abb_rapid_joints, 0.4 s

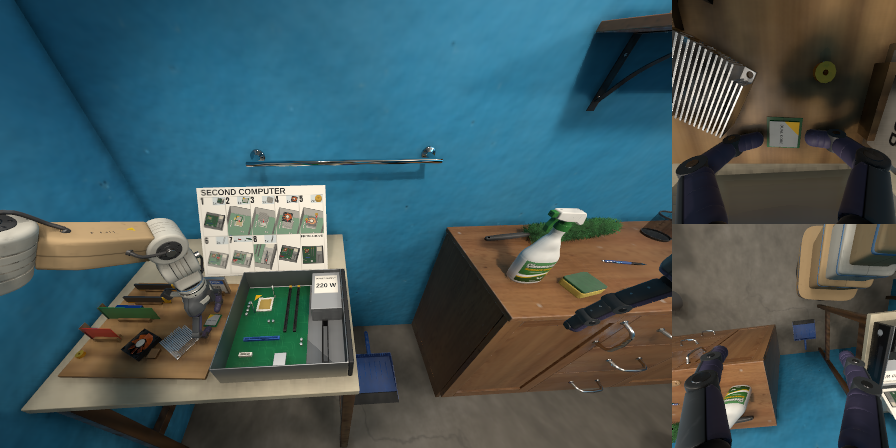R joints 158 49 -134 122 -81 39 59, 299 -364 1109, 0 0 -100, 0 100 0, 126, tips 0 -74 146, 0 74 147. L joints 89 45 -121 82 -57 3 -43, 405 392 790, 0 0 -100, 99 14 0, 42, tips 0 30 130, 0 -29 130. Torso joints 511. Base. Camera 107 10 1394, 79 9 -61, 11 -99 0
T_ROB_R: MoveAbsJ [158.1,49.4,-133.6,121.9,-81.4,39.2,59.2], vmax, fine, tool0;
T_ROB_R: g_MoveTo 126.1;
T_ROB_R: Set_thumb [0.0,-74.4,146.1];
T_ROB_R: Set_index [0.0,73.7,146.7];
T_ROB_L: MoveAbsJ [89.4,44.8,-121.4,82.3,-57.2,3.0,-43.2], vmax, fine, tool0;
T_ROB_L: g_MoveTo 42.3;
T_ROB_L: Set_thumb [0.0,29.8,129.8];
T_ROB_L: Set_index [0.0,-29.1,130.0];
Set_torso [510.6];
Set_base [0.0,0.0,0.0];

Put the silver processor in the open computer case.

T_ROB_R: Set_index [0.0,73.6,146.8];
T_ROB_L: MoveAbsJ [89.3,44.8,-121.4,82.2,-57.1,2.9,-43.2], vmax, fine, tool0;
T_ROB_L: g_MoveTo 36.4;
T_ROB_L: Set_thumb [0.0,23.8,129.7];
T_ROB_L: Set_index [0.0,-25.2,131.1];
